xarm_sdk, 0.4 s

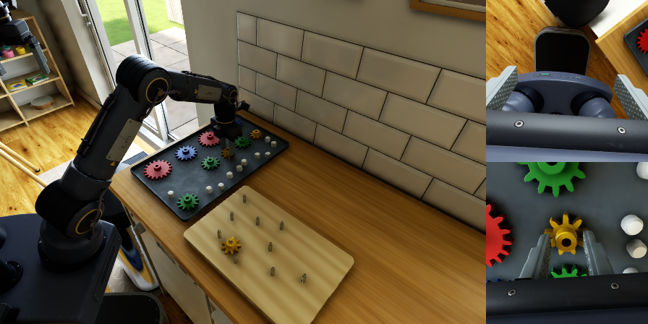R 442 -548 943, 0 0 -100, -71 -71 0, 36. L 378 -16 1286, 0 0 -100, 0 -100 0, 110. Base. Camera -381 -611 1627, 74 1 -67, -1 -100 -2
right.set_servo_cartesian([442.3, -548.0, 943.2, 179.9, -0.1, -45.1])
right.set_gripper_position(277)
left.set_servo_cartesian([377.8, -16.2, 1286.4, -179.9, 0.1, 0.0])
left.set_gripper_position(850)
base.move(0.0, 0.0, 0.0)

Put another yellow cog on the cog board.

right.set_servo_cartesian([443.1, -548.2, 939.0, 179.9, -0.2, -45.1])
right.set_gripper_position(0)
left.set_servo_cartesian([377.7, -16.0, 1286.5, -180.0, 0.0, 0.0])
base.move(0.1, 0.0, 0.0)
